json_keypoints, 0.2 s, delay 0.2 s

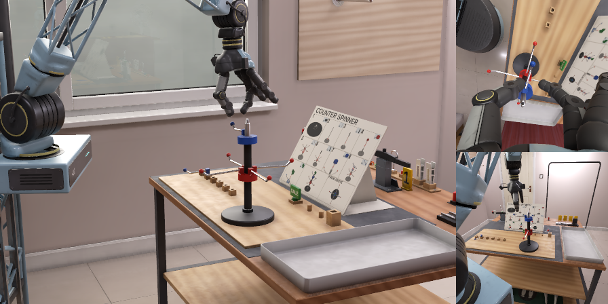R 616 224 330, 6 -2 -100, 82 57 4, 26, tips 0 -26 176, 30 124 157, 0 23 178, -30 122 160. Base. Camera 564 -1871 702, 1 97 -24, 100 -1 -1
{"arm": {"points": [608.2, 226.4, 450.1, 597.1, 210.6, 329.4, 634.5, 236.7, 331.2], "thumb": [0.0, -25.8, 175.5], "index": [30.3, 124.3, 157.3], "middle": [0.0, 23.2, 177.8], "ring": [-30.3, 121.8, 159.7]}, "base": [0.0, 0.0, 0.000]}

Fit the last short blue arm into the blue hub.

{"arm": {"points": [577.6, 322.7, 419.6, 572.7, 302.8, 299.2, 598.2, 340.7, 300.6], "thumb": [0.0, -26.3, 175.4], "index": [30.3, 124.2, 157.8], "middle": [0.0, 23.7, 177.8], "ring": [-30.3, 125.4, 156.7]}}
